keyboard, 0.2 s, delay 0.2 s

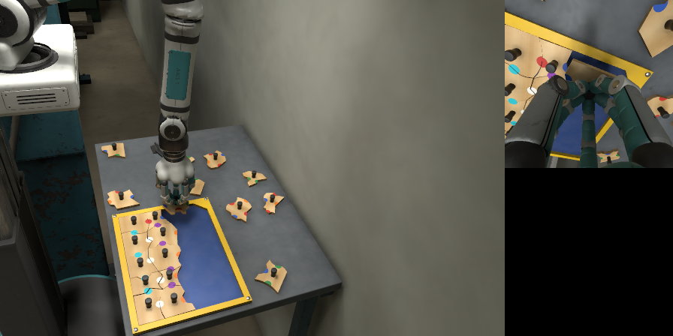R -149 833 902, 0 100 0, 98 0 -20, 10, tips 0 -13 146, 13 -5 145, 8 11 146, -8 10 146, -12 -4 145. Base. Camera 1751, 5 62 79, 100 -9 0

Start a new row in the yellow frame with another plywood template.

> a1 f12 x10 index 1 0 0 middle 1 1 0 ring 0 1 0 little -1 0 0
